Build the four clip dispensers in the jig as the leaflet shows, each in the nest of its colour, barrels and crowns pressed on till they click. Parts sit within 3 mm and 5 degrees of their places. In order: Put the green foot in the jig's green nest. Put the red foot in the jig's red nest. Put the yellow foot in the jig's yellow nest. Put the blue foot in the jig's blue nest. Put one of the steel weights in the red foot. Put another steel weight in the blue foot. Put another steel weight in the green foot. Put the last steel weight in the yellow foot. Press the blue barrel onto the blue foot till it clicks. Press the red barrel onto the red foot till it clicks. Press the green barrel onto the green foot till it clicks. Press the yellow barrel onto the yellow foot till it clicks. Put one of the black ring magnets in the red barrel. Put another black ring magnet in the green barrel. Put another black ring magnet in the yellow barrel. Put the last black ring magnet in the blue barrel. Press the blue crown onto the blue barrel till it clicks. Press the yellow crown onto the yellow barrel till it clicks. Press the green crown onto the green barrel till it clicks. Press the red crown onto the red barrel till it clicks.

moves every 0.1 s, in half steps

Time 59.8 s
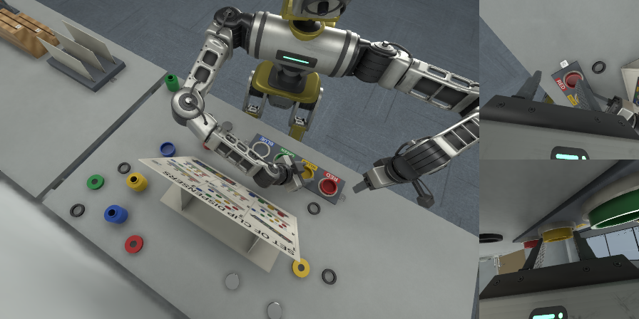C566 R566676317578557527467500594053e467622342 L601653297500600500403500476067e661605335

hold
R500494500
R500484500
R500472500
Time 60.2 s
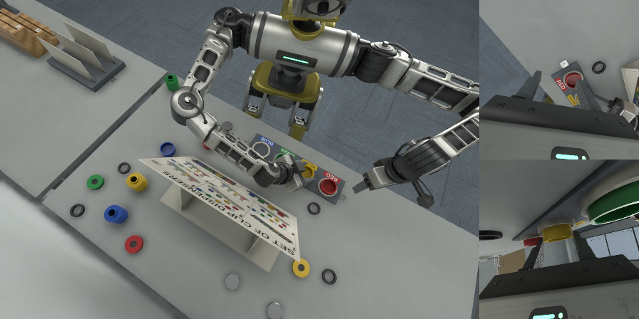C566 R566674317577557527467500595053e467621342 L601653297500600500403500476067e661605335

R500466500
R500472500
R500482500
hold
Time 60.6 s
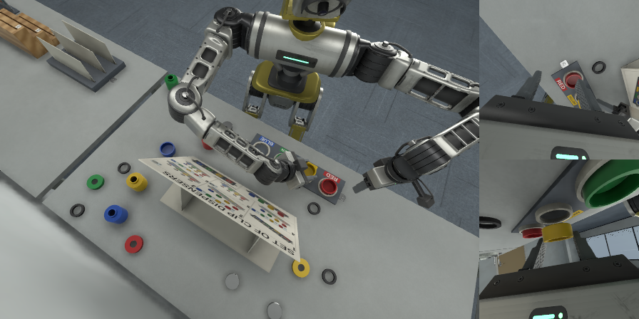C566 R566669317577557527467500595053e466617342 L601653297500600500403500476067e661605335

hold
R500500500
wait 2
R500512502
R500524502
